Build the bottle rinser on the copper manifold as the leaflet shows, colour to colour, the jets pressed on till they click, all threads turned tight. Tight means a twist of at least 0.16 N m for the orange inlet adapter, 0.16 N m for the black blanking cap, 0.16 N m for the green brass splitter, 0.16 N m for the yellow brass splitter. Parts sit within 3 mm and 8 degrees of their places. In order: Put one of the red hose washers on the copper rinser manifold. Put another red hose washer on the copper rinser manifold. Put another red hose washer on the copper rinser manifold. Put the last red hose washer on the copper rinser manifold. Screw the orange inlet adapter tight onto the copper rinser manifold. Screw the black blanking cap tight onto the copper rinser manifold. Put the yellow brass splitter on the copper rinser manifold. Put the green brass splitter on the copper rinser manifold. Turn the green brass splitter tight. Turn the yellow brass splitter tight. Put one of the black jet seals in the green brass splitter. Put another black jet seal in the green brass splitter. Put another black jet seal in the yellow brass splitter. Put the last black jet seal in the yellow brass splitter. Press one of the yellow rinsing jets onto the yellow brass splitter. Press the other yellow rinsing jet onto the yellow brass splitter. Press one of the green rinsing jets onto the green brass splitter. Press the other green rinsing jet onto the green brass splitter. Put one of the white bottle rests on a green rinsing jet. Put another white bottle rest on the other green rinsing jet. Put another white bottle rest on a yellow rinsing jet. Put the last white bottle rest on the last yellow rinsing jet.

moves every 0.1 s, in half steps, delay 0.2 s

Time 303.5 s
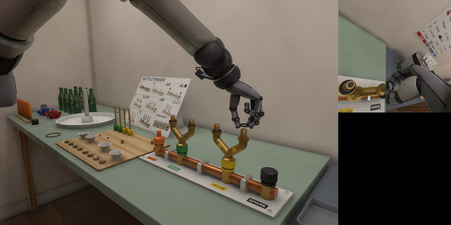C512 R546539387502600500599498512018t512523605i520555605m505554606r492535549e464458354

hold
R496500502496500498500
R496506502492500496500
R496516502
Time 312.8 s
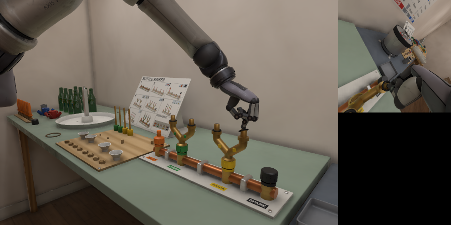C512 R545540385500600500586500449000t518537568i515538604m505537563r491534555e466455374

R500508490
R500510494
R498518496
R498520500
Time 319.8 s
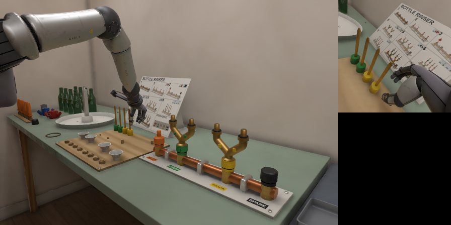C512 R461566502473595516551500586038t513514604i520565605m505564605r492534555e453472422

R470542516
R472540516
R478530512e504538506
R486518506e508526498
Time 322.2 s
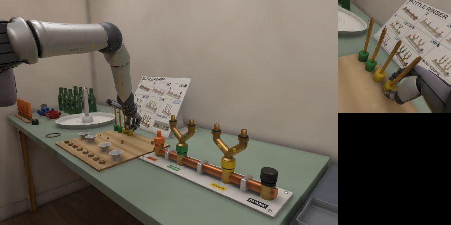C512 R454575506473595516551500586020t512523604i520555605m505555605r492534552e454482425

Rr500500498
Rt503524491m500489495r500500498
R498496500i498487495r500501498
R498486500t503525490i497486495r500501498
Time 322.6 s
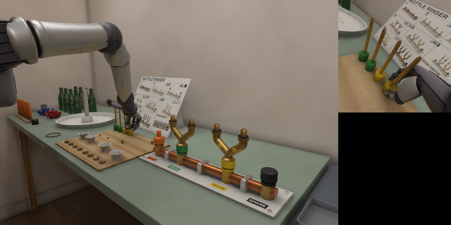C512 R454575506474595516551500586019t513523604i521555605m505555605r492534550e454482425

R498474500t503526490
R498458500m499488495r500501499
R502442498
R514430488t503528489i498485495r500501499
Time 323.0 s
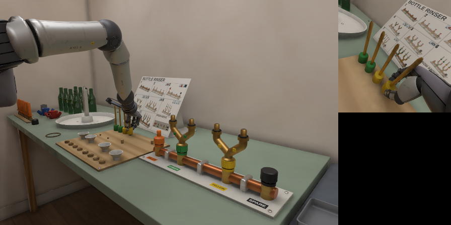C512 R454573506473595516552500586019t513523604i520555605m505555605r492535548e453480425

R530422474
R555426453500504500500t503529488i498484494
R573432435m500487494
R585442421500506500500
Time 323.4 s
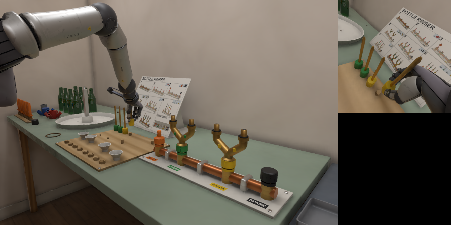C512 R458561503474595516552500586019t513523604i520555605m505555605r492536547e451470423

R587448415500506498500
R587454411500508498500
R585456409500508500500
R583460407500508500500
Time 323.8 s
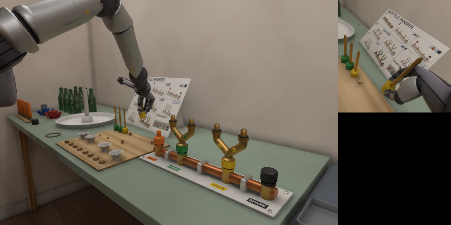C512 R473550489475595517555499584019t513523604i520555605m505555605r492536547e456459412

R582462405500508500500
R580464401500508500500
R580464401500508498500e503472440
R576464399500508498500
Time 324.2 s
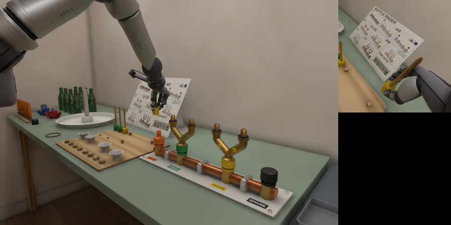C512 R488543473476595519559499581019t513523604i520555605m505555605r492536547e459453399

R574466397500508498500
R572466395498508500500
R572468393498508500500
R568468393498508500500
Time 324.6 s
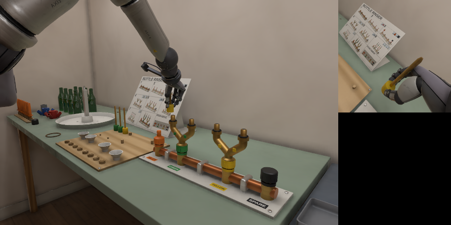C512 R503537454477595521563498578019t513523604i520555605m505555605r492536547e460449387

R566470391500508498500
R564472389500508498500
R562474387500508500500
R560478387500508500500e503506460
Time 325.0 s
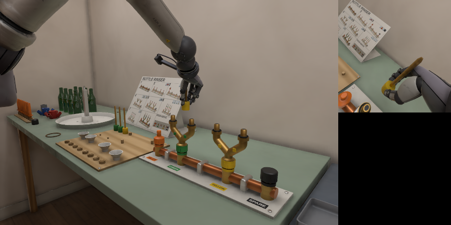C512 R515532435479595522567498574019t513523604i520555605m505555605r492536547e460447377

R558482385
R552494387500506498500
R546508393
R531522420498504500500
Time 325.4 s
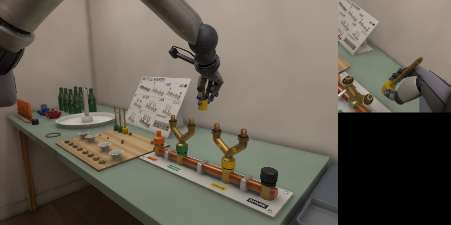C512 R526528414480595523570498571019t513523604i520555605m505555605r492536547e461448369

R519530452498502500500
R506524482
hold
hold
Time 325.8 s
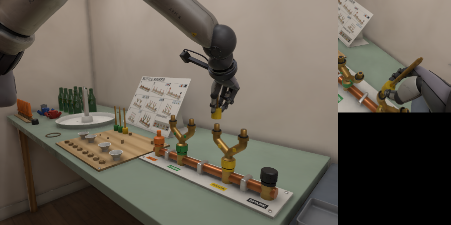C512 R532533401480595523571498570019t513523604i520555605m505555605r492536547e463453362

hold
R498504502498500498500
R498510502496500496500
R498520502
R498526502
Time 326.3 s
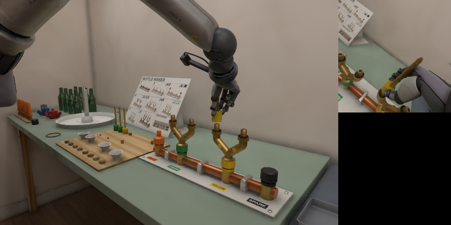C512 R532534400481595523572498570019t513523604i520555605m505555605r492536547e464454362

R498526500
R498520500
R498518502
R496518504
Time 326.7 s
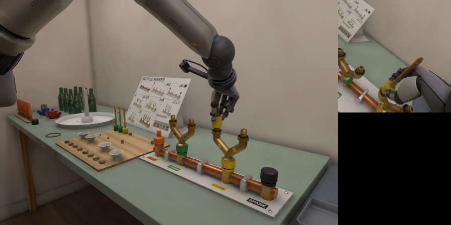C512 R532538400482596521572498570019t513523604i520555605m505555605r492536547e465456361

R496522502
R496528502
R498528502
R498524502498500502500
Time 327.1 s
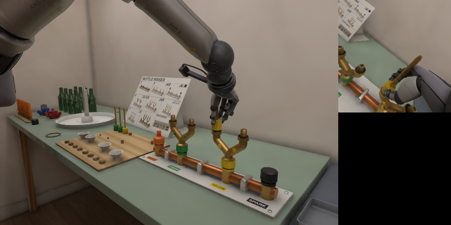C512 R532540401483596522571497570019t513523604i520554605m505555604r492536547e466457361

hold
hold
R498512500
R498502500
R498494500
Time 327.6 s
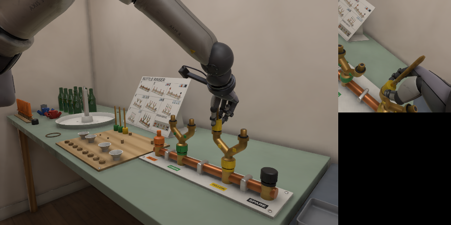C512 R532541401483596522572497570019t513523604i520554605m505554603r492536547e466458361

R500488500
hold
R498490500
hold
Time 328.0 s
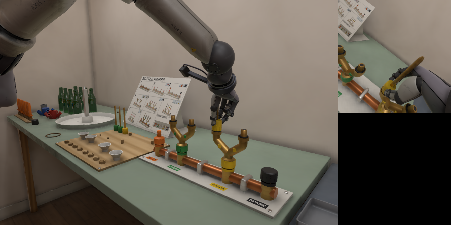C512 R532540401482596521571498570019t512523604i520554605m505554604r492536547e466457361

hold
Rt503523492i498489496m500490496
Rt501508498i499496499m500497499
Rt500499500i500501500m500501500
Rt500498500i500502500m500502500
Rt500497500i500503500m500503500
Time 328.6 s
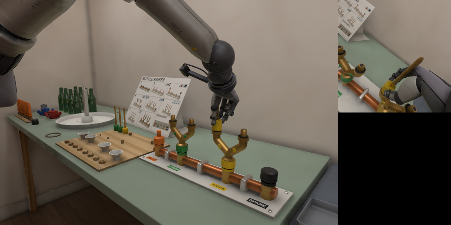C512 R532540401482596521571498570021t512522604i520555605m505555604r492536547e465456361

Rt500497500i500504500m500504500
Rt500493500i500507500m500508500r500499504
Rt500495500i500506500r500498505
Rr500498507
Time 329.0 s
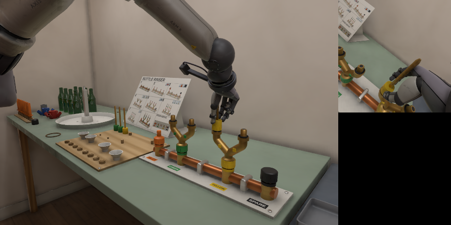C512 R532539401482596521572498570028t512518604i520559605m505559605r492536547e465456361

Ri500502500
Rt501500500m500500501r500500503
Rr500500502
hold
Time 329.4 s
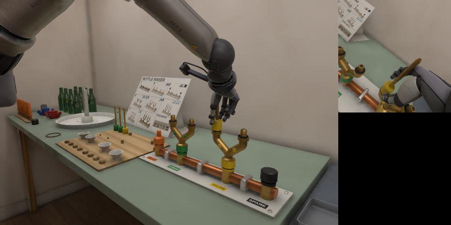C512 R532539400482596521572498570038t512514604i520564605m505565605r492534554e465456361

hold
R504488494
R510474488
R518458480
R524448474
R529440468
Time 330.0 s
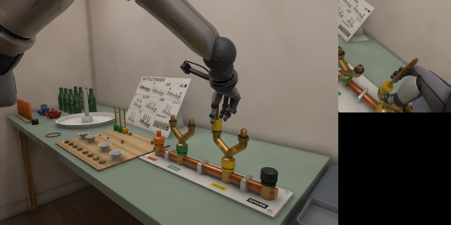C512 R533538400482596521571498570038t513514604i520564605m505564606r492534555e465456361

R526432470
R508424486e486476512
R482418510500498500500
R449428541
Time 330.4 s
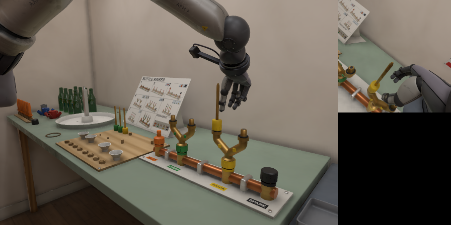C512 R538528394482596521572498570038t513514604i520564605m505564606r492534555e464455362

R425446569500496500500
R413466587500494502500
R410480595500494502500
R412490601500494502500
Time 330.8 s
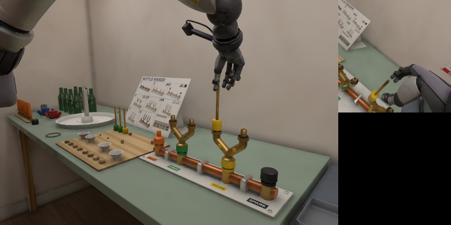C512 R532515400482596521571498571038t513514604i520564605m505564606r492534555e458445364

R414498603500494502500e461464537
R416504605500494502500e469472542
R420510607500492500500e475480542
R424514609500492500500e483488542
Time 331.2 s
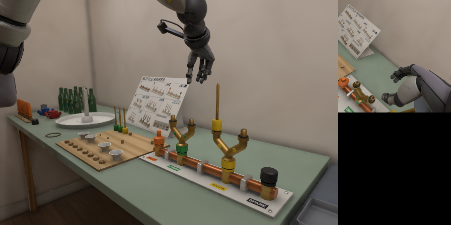C512 R516513417480596520568499573038t513514604i520564605m505564606r492534555e449436369

R424520607502492502500e489494544
R426526609502492502500e495500546
R428530609
R430534609500494500500
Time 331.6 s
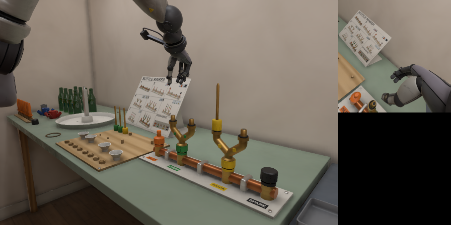C512 R503515436479596519565499576038t513514604i520564605m505564606r492534555e445433378

R432536607500492500500
R434542607500492500500
R436544607502492502500
R436550605502492502500
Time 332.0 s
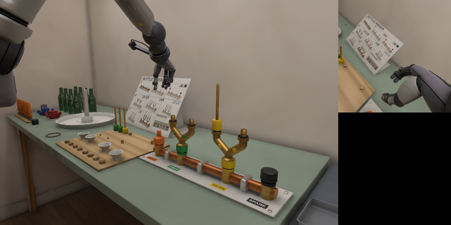C512 R490522456478596518561499579038t513514604i520564605m505564606r492534555e446435387

R436554603
R438560601502494500500
R438564599502494500500
R438568595502494500500
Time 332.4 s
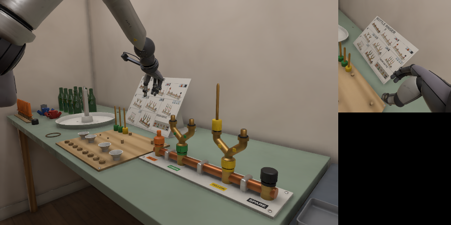C512 R479531475476595517558500582038t513514604i520564605m505564606r492534555e448441400

R439572591500494500500
R439578585500494500500
R439582581502494500500
R439586571
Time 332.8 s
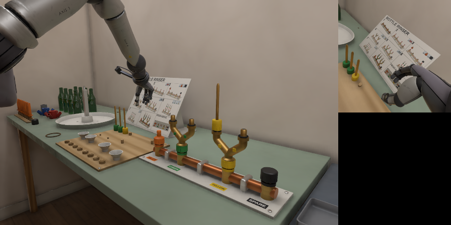C512 R469543492475595517554500584037t513514604i520564605m505564606r492534555e449452413

R443584559502496500500
R451570543
R464550527
R480528514
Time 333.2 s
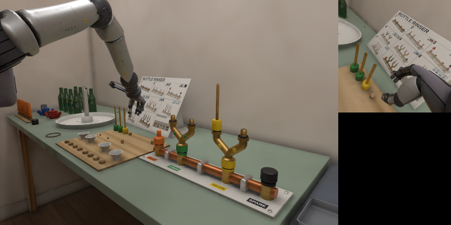C512 R458558505474595516552500586037t513514604i520564605m505564606r492534555e447466425

R492512504500500500500
hold
hold
hold
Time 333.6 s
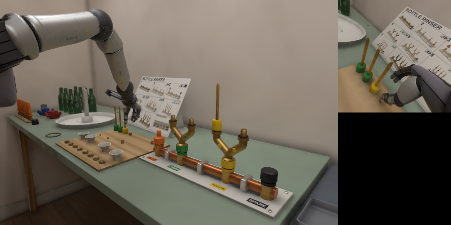C512 R454565509474595516551500586037t513514604i520564605m505564606r492534555e446473428

R492508504
R482522508
R472536514
R468544515
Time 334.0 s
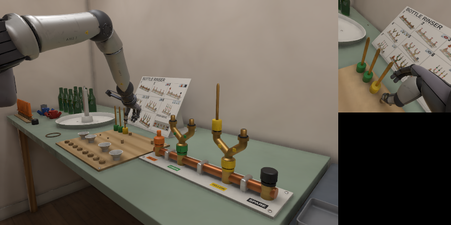C512 R453566510474595516551500586037t513514604i520564605m505564606r492534555e446473429

R472540516
R478530512
R486516506
R494506502
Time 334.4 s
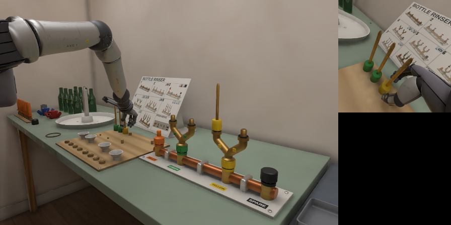C512 R448574512474595516551500586037t513514604i520564605m505564606r492534555e445480431

hold
hold
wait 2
Rt500504500i500496500m500495500
Rt500505500i500495500m500494500
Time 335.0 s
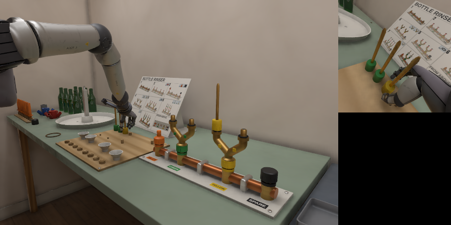C512 R447575513474595516551500586037t513514604i520564605m505564606r492534555e444482432

Rt500505500i500495500m500494500
Rt500504500i500495500m500494500
Rt500504500i500495500m500494500
Rt500504500i500495500m500494500
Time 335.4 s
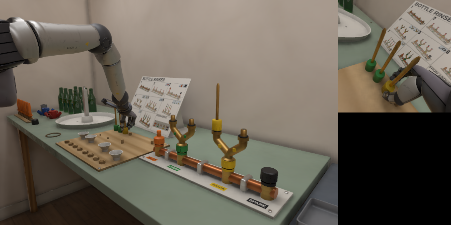C512 R447575513474595516551500586027t513519604i520559605m505558606r492534555e444482432

Rt499500500i500495500m500499499
Rt500506498i500498499m500496498
Rt501518495i499493498m500491496r500500498
Rt503528490i498488496m499487494
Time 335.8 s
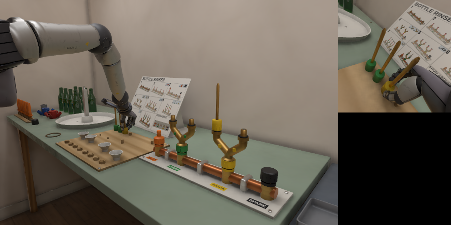C512 R447575513474595516551500586023t513519605i520555606m505555606r492534555e444482432

Ri498488496r500500497
Ri498487496m499486495
Rt502522493i498488496m500488495r500500498
Rt501520493i498489496r500500498
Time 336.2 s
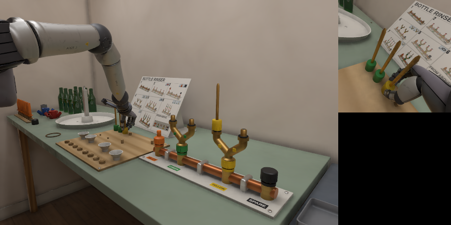C512 R447575513474595516551500586019t513523604i520555605m504554605r492534553e444482432

Rr500500498
Rt501521493r500500498
hold
Rm500489496r500501498
R498492500
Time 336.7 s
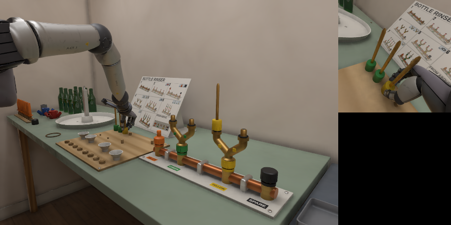C512 R447575513474595516551500586019t513522604i519555605m504554605r492534550e444482432

R498482500
R498466500i499489497r500501499
R498450498
R508434496
R526424492500502500500r500501499
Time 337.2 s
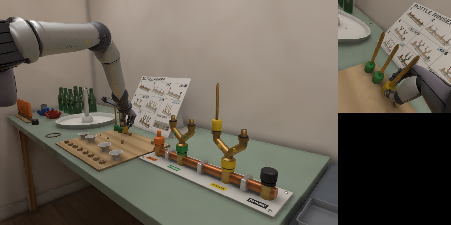C512 R447573513474595516551500586019t513522604i520555605m504554606r492535548e443479432

R552420485500504500500
R578420477500506500500e486440484
R597424468500508500500e494448480
R605426462500508500500e500456476
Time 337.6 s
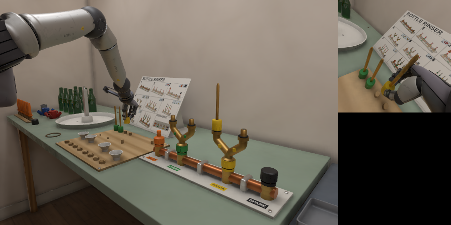C512 R452560512474595516552500585019t513522604i520554605m504554606r492536547e441469431

R605432456500508500500e510464472
R605436450500510498500e516470470
R605440444500510498500e521472468
R603444438500510498500e523476466
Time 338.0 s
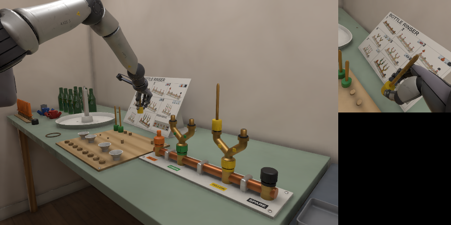C512 R470547505474595518556500583019t513522604i520554605m504554606r492536547e441460427

R601446432500512500500
R599448428500512500500
R597452424500512500500
R595454419500512498500
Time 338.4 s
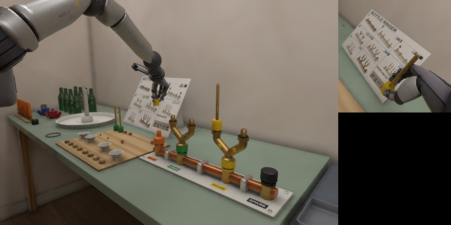C512 R489537495476595520561499579019t513522604i520554605m504554606r492536547e445456420

R591456413500512498500
R585458409500514500500
R582460405500514500500e523488456
R580462401500514500500e523490458
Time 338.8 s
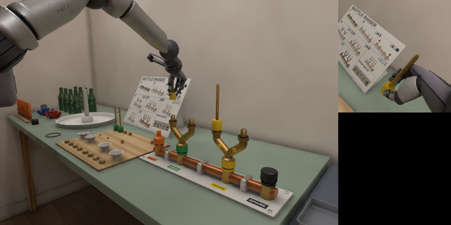C512 R506529481478595521567499574019t513522604i520554605m504554606r492536547e450453412

R576464397500512498500
R572468393500512498500t500521493m501489495
R566472389500512498500
R562474385500514500500
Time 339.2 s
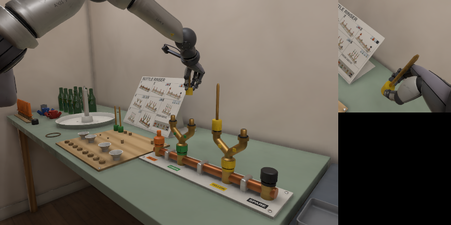C512 R521522463480595524573499568019t513522604i520554605m504554606r492536547e455451404

R556478383498514500500
R550484381498512500500
R546488377500512498500e517502444
R542492375500512498500
